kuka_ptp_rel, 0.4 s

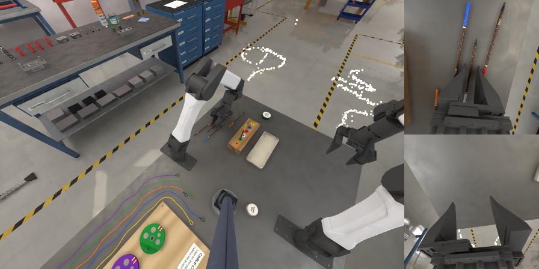R joints -1 26 74 82 88 2, 398 -295 115, -3 4 -100, 4 100 4, 75. L joints 11 33 95 74 88 1, 315 247 15, -38 4 -93, 16 99 -2, 24. Camera -103 40 632, 45 31 -84, 57 -82 0

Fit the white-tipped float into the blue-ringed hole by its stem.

L: PTP_REL {A1 0.01, A2 0.23, A3 0.07, A4 -0.16, A5 1.33, A6 -0.03}
L: GRIP(0.0)
